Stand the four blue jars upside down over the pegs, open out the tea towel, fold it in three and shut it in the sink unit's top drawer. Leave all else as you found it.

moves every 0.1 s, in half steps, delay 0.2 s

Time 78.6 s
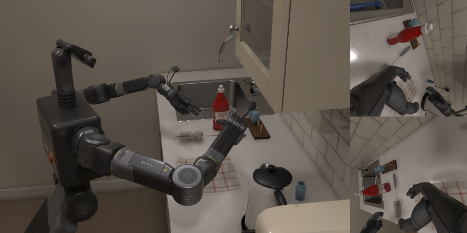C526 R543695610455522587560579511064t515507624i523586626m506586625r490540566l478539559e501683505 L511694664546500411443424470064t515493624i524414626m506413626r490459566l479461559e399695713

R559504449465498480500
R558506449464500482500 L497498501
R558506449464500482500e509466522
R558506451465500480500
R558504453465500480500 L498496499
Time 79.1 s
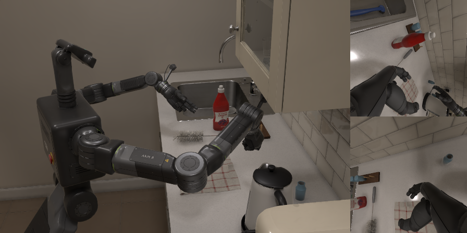C526 R559699596461555574572568487064t515507624i523586626m506586625r490540566l478539559e504676510 L508694669545500411443423471064t515493624i524414626m506413626r490459566l479461559e395695714

R556506452465500480500
R556506452465500480500
R556506452465498480500
R558506453467498481500
R558508453467500481500
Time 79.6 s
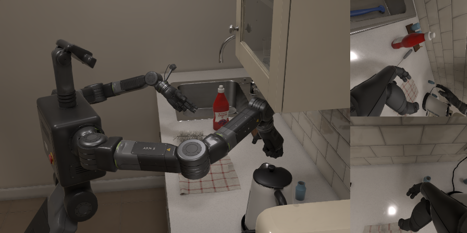C526 R576702582473582551583547469064t515507624i523586626m506586625r490540566l478539559e507669517 L508694669545500411443423470064t515493624i524414626m506413626r490459566l479461559e396695714

R558508453465500480500
R558508453465500480500
R558512453465500480500
R555522454465498480500
R548532459469498482500
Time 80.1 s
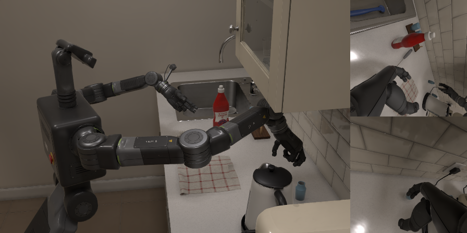C526 R593705567487597522589521459064t515507624i523586626m506586625r490540566l478539559e508666527 L508694669545500411443424471064t515493624i524414626m506413626r490459566l479461559e396695714

R531542475481500488500
R514546489492500494500e500518513
R504532497
R498512499499500497500
hold
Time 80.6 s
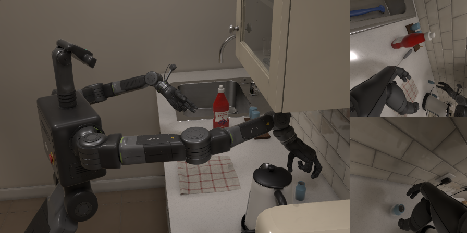C526 R604714558499600501590501457064t515507624i523586626m506586625r490540566l478539559e509669535 L508694669545500411443423471064t515493624i524414626m506413626r490459566l479461559e396695714

hold
hold
R497530496t500506500i500495500m500495500
R496560494t500512500i500490500m500489500
R496564494t500512500i500489500m500488500
